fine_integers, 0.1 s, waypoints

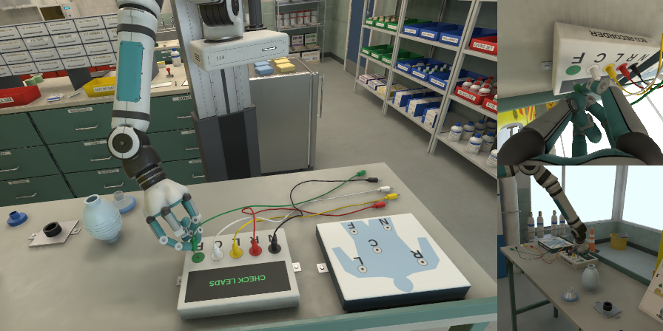R 658 -315 931, 56 25 -79, 68 42 61, 22, tips 0 32 91, 12 -2 144, -3 -10 125, 8 -13 107, -11 1 143. Base. Camera 1098 -315 1381, -79 27 -54, 38 92 -10
65800,-31515,93079,13292,23055,7376,2249,0,3166,9099,1211,-175,14374,-281,-1038,12481,780,-1320,10734,-1097,103,14304,0,0,0

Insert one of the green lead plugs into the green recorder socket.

65662,-31481,92553,13287,22905,7546,2884,0,2779,9991,-255,-70,13509,-1092,-1489,11327,1233,-1698,9343,539,178,13295,-1,1,0
